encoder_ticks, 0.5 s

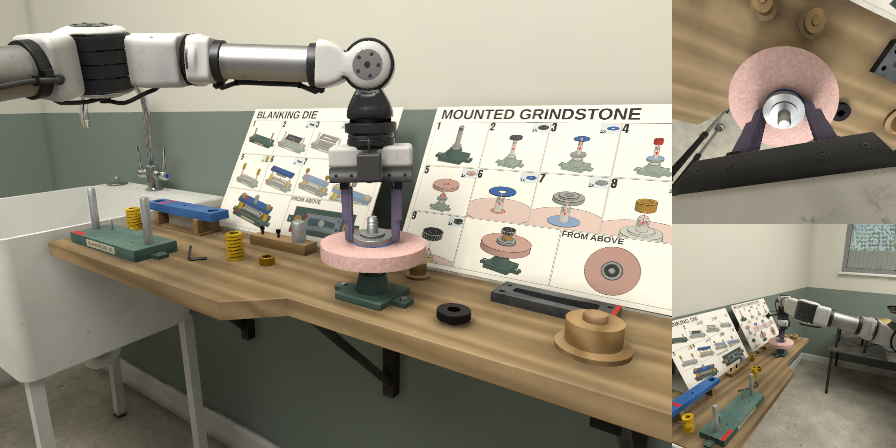R joints -30 101 96 77 79 86 90, 841 -88 99, 1 -1 -100, 70 -72 1, 54. Torso joints 635. Base. Camera 377 -598 277, 60 77 -23, 79 -62 -2
1702,3192,3142,2929,2942,3022,3068,54,635,0,0,2048

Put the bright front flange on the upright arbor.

1702,3191,3143,2931,2943,3020,3072,70,635,0,0,2048
